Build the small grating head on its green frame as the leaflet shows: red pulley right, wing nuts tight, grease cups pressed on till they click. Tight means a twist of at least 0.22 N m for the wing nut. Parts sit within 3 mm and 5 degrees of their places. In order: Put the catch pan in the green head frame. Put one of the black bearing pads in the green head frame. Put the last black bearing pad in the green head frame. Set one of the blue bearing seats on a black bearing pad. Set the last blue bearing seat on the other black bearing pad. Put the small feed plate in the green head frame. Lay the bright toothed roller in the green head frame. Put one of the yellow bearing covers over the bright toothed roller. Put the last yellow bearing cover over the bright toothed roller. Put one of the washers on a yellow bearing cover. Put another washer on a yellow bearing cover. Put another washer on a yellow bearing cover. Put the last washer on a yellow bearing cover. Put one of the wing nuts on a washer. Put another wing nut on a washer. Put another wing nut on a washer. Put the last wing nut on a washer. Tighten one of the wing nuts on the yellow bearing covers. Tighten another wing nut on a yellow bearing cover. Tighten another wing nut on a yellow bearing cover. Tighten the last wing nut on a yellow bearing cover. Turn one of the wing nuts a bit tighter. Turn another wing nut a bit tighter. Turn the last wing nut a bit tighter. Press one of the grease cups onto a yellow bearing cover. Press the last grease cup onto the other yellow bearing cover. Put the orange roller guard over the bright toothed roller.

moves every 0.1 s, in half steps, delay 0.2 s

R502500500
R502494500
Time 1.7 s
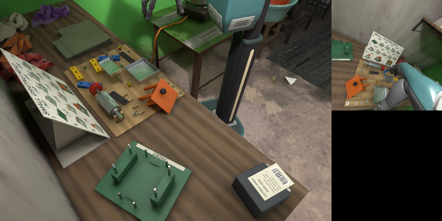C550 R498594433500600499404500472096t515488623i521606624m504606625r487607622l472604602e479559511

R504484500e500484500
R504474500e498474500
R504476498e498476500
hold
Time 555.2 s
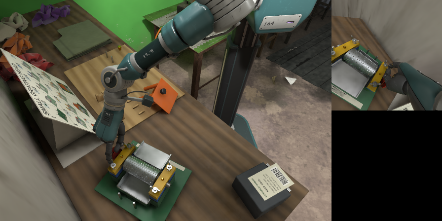C550 R460656348506599511453513413000t533578594i526613620m506541564r490537559l478538555e531556371

R516500498i502495502
R516500496i503496501
R516500494
R514500492i504498500
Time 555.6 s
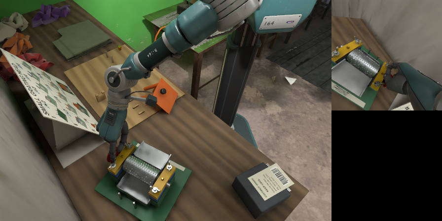C550 R463656348506599511453513413000t533578594i526608622m506541564r490537559l478538555e533555371

R512498490
R510498488i505501500
R508498488i505502499
R508500488i504503499
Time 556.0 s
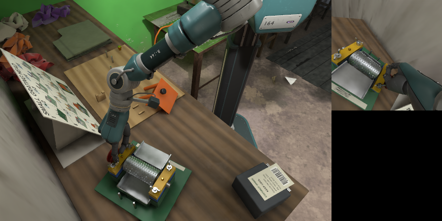C550 R464656346506599511452513413000t533578594i527604623m506541564r490537559l478538555e535555371

R504500488i503504499
R498498490i502505498
R494498492i501506498
R494498492i501509496
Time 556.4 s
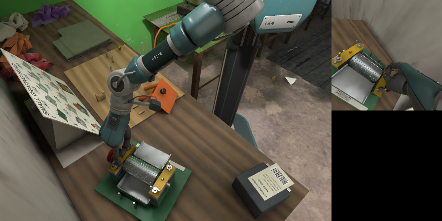C550 R465656344506599511453513413000t533578594i530603623m506541564r490537559l478538555e535556370

R494498494i501508497
R492498496i500509497
R490498500i499508497
R488498502
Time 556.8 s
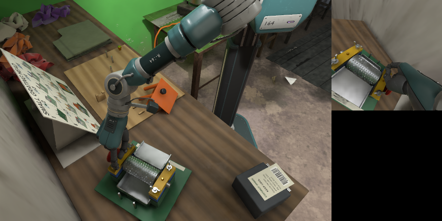C550 R463656342506599512454513412000t533578594i531607622m506541564r490537559l478538555e534557370

R488498504i498506498
R490498506i497504499
R492498508
R492498510i496501500
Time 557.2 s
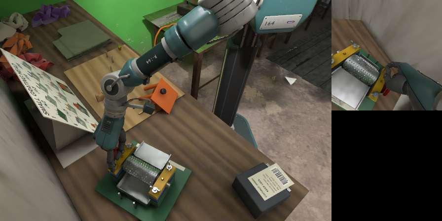C550 R461656341506599512454513412000t533578594i532612620m506541564r490537559l478538555e532558370

R490498512i496500500
R492498512i496499501
Ri496498501
Ri496497501
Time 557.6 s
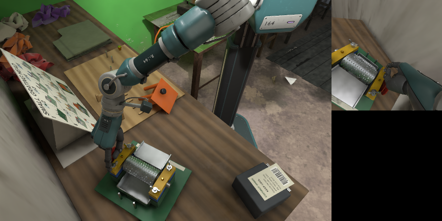C550 R459656343506599511454513412000t533578594i530615620m506541564r490537559l478538555e531558371

Ri497496501
Ri497496501
Ri498496501
R500498506i498496502
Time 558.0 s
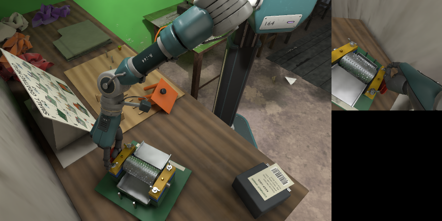C550 R459656343506599511454513412000t533578594i528613620m506541564r490537559l478538555e530558371

hold
R500498510i499496502
R500498516
R500500518
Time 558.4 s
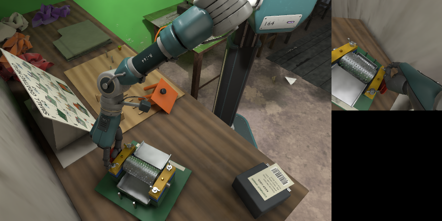C550 R459656343506599511454513412000t533578594i528612621m506541564r490537559l478538555e530558371

R502500518i500495502
R506498518
R508498516
R510500516
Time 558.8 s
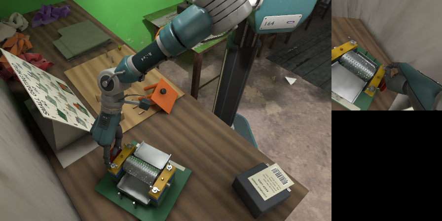C550 R459656345506599511454513412000t533578594i528612621m506541564r490537559l478538555e530557371

R510500516i500494502
R514500512
R516500508i501493502
R518500506i501493502
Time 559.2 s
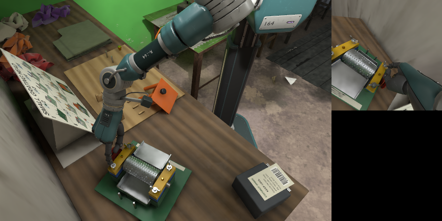C550 R460656347506599511453513413000t533578594i528612621m506541564r490537559l478538555e531556371

R518500506
R518498502
R518498498i503494502
R518500496
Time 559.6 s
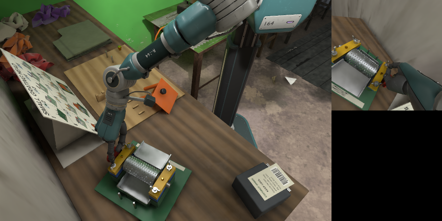C550 R462656348506599511452513413000t533578594i526610621m506541564r490537559l478538555e533555371

R518500494
R502498502500500500500i505496501
hold
Ri506497501
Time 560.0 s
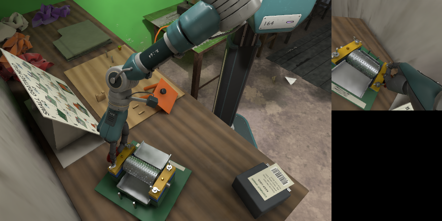C550 R463656347506599511452513413000t533578594i525608622m506541564r490537559l478538555e534555371

hold
hold
Ri505500500
R508498502
R508492502i505501499
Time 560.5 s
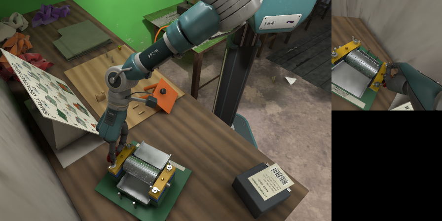C550 R462656348506599511451513414000t533578594i528607623m506541564r490537559l478538555e534555371

R508482500
R508468498i504501499
R508458498
R508468500
Ri498502500
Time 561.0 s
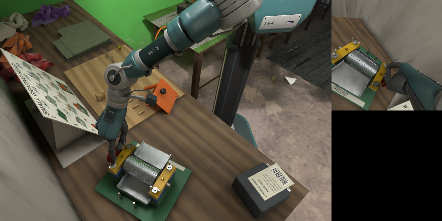C550 R462653348506599512451513414000t533578594i529606622m506541564r490537559l478538555e535553371

Ri496502500
R500500502i496501500
hold
Rt500495507i498499501
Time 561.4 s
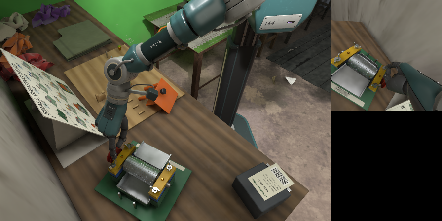C550 R463649348506599511452513413000t533578594i531610621m506541564r490537559l478538555e536551372

Rt497476522i494499502m500500503r500500501
Rt491442532i490497502m500501505r500500502l501500501
Rt486430525i489496502m500502508r500501505l501500502
Rt486435509i492496501m500502507l501501504
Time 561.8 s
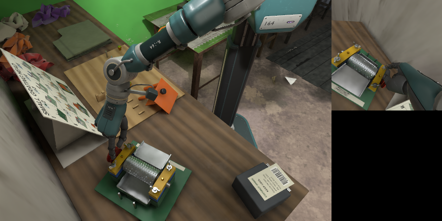C550 R463649348506599511452513413000t533572602i527610622m506540565r490537559l478538555e536551372

Rt489459497m500502505
Rt494478496
Rr500501501
Rr500501501l500500501
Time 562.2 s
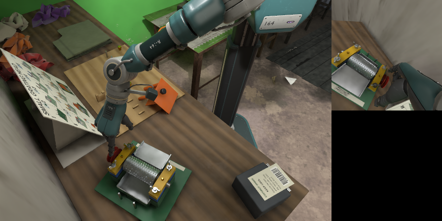C550 R463649348506599511452513413061t518497626i516604624m506543573r490538564l479538558e536551372

Rr500501501
Rr500501501
Rr500501501
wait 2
R502500502e492500498
Re488496496
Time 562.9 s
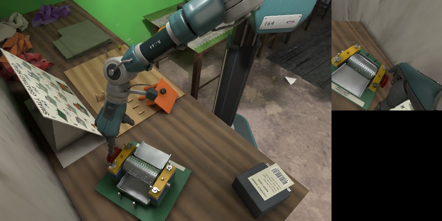C550 R463649348506599511452513413071t515488623i515604624m506543574r490540566l478539559e536551372

Re488494494
Re488494494
Re486492494
Re486492492
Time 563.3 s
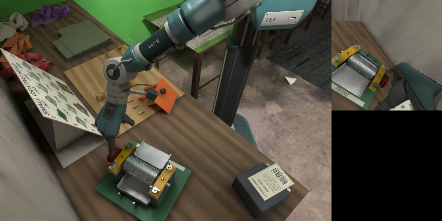C550 R463649348506599512452513413071t515488623i515604624m506543574r490540566l478539559e535550372

Re486492492
Re486494494
R502498504e488494496
Re490496496
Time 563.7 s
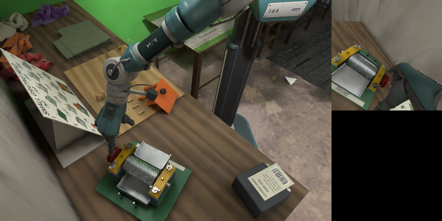C550 R463649347506599512452513413071t515488623i515604624m506543574r490540566l478539559e533547370

R502496502e492498496
hold
hold
hold
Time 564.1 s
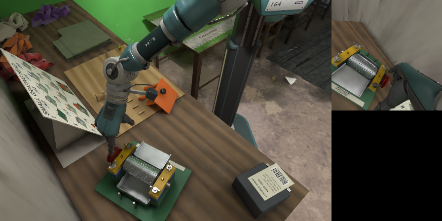C550 R463649347506599512452513413071t515488623i515604624m506543574r490540566l478539559e531545369

hold
hold
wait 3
R502488500498496500500t500510501i500495501
R500478498498490502500t500515501i500489501
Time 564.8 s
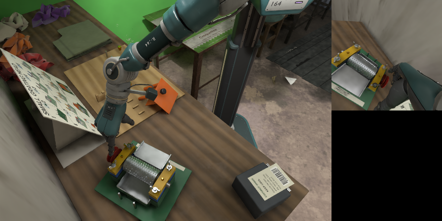C550 R463649348506599511452513413071t515488623i515604624m506543574r490540566l478539559e531545369

R500474498498488502500t500515501i500488501
R502474496498488500500t500512500
R500480492498484500500t500513500i500492499
R496488486496478502500t500514500i500491499
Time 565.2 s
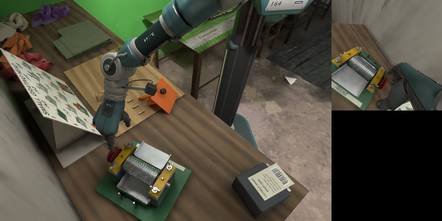C550 R463645347504599511458511410050t515503624i515591626m506543574r490540566l478539559e531543370

R494496482496476502500t500513500i500490500
R495498480496474500500t500510500i500488500
R497500480496472500500t500509500i500488500
R495500480496472500500t500508500i500488500
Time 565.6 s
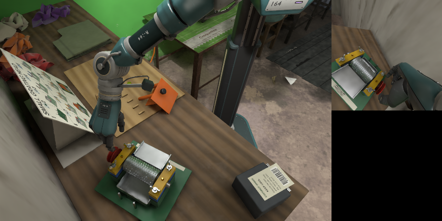C550 R461643343502600509473509404030t515518624i515581625m506543574r490540566l478539559e529543371

R496502482494472500500t500509500i500488500
R496504482494472500500t500501499i500496499
R496504482494474500500t501507498i501492498m500500498r500500498l501501498
R496504482496474500500t500502500i500497500m500500501r500500501l501500500
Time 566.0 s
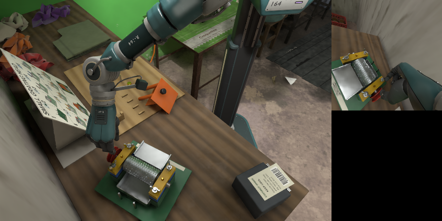C550 R460644338500600506494506400012t515528624i516567626m506543574r490540566l478539559e524546372

R496506482496472500500t500502500i499497500m501500500r499500500
R496508482494474500500t500504499i500495499m500500498r500500499l500500499
R496508484494476500500t500498500i500501500m500501500r500500501l500500501
R496510486496476500500t500502500i500498500r500501500l500501500
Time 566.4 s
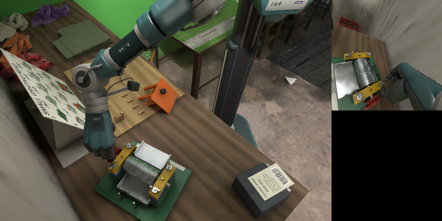C550 R458645333499600503514503401008t515530624i516563625m506543574r490540566l479539559e518550373

R498512490498480500500t499498501i499503501m500500502r500500501l500500501
R500514496498486498500t500501500i500499500
R502514498496488498500t501506499i501494499m500500498r500500498l500500498
R500514498496490500500t500500501i500501500m500500501r500500501l500500501
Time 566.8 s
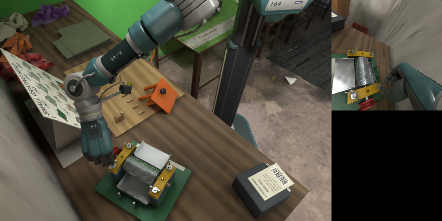C550 R457648330499600501529501404007t515531624i515562625m506544574r490540566l479539559e513556374

R502508500498494500500m500500501r500500501l500500501e494526502
R502502502
hold
hold
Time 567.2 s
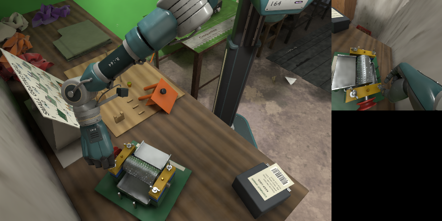C550 R457651330500600499535499406006t515532625i516562625m506544575r490540566l478539560e511561375

hold
hold
hold
R502496504
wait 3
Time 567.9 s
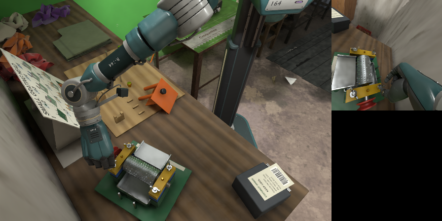C550 R457651330500600499535499406007t515531625i516563625m506544575r490540566l478539560e511561375

R504508504500498500500t500502499
R504518502t500507498i500497499m500500499r500500499l501500499e496534500
R504520502500498502500t500502500i500500501r499500500
R504518502t500501500i500499500r499500500
R502512502500500500500t500504499i500496499m500500498r500500499l500500499
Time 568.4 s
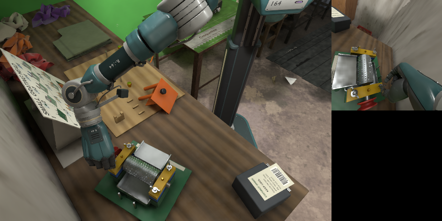C550 R457653330500600499536499407005t515533624i516562625m506544575r490540566l479539560e511563375

R500510504t500499500i500499500m500500501r501500500l500500501e494526504
Rm500500501
Rr500500501l500500501
R504498502
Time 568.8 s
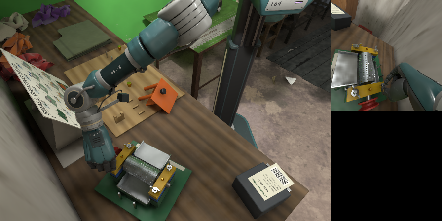C550 R457656330500600500536500407000t515537623i516559624m506544573r490540565l479539559e511567375

hold
hold
Re490500506
Re482490510
R502498504
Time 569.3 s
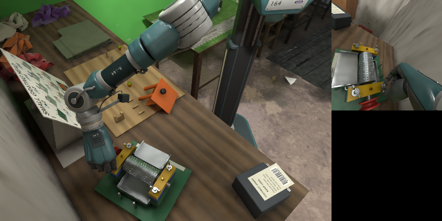C550 R457657330500600500536500407004t515534624i516561625m506544574r490540566l479539560e511567375

R502498504500514500500
R504500504500530500500e526498487
R504496502500538500500i500499500
R502496502500538502500
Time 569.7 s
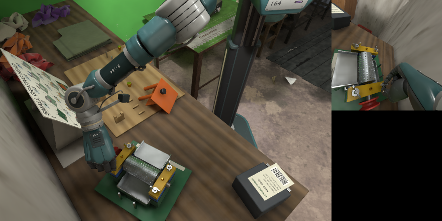C550 R457657330500600500532500405004t515534624i516561625m506544574r490540566l479539560e510565375

R502498502500540502500
R502500504500540500500
R502498504500538500500
R502498504500538502500e514486494
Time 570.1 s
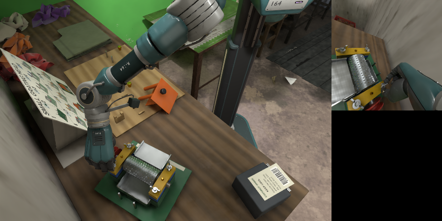C550 R457657330499600500504500400004t515533624i516561626m506544574r490540566l479539560e517561372

R500498504500540502500
R500498504500540500500
R500498504500540500500t503501500i499499499
R500498504500540502500t504501500
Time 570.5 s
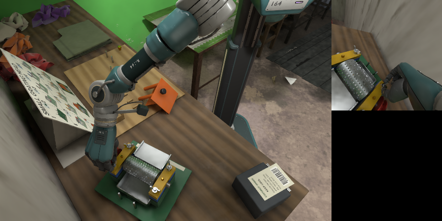C550 R457657330500600499475499403005t513532624i516561626m506544574r490540566l479539560e522557370

R500498504500540502500
R500498504500540502500t505502501
R500498506500540502500t504504499i500498499
R500498506500540500500t503508498i500494498m500500498r500500498l500500498
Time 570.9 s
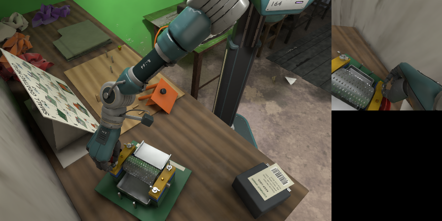C550 R457657329500600499448499414006t512532624i516561625m506544574r490540566l479539560e527555368

R500498506500540500500t504511497i501491498m500500497r500500497l501500497
R500498506502540502500t504510497
R500498506502540502500t505510497i501491497m500500497r500500497l501501497
R500498506500538502500t505509498i500492498m500500497r500500497
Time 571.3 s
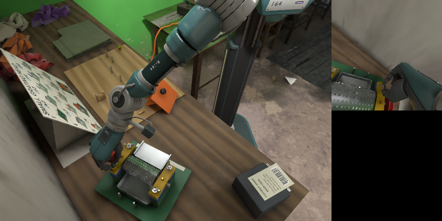C550 R458657329500600499426499433004t511533624i516560625m506544573r490540565l479539558e531552368

R498498506498528502500t505507499i499494498m500500497l500500498
R500496508500518502500i499495498m500500497r500500497l500500498
R502498510502514500500t506506499i499497499m500500497r500501498l500500498e476494511
R500498510502512500500t507505499i499497499l500501499e484498506
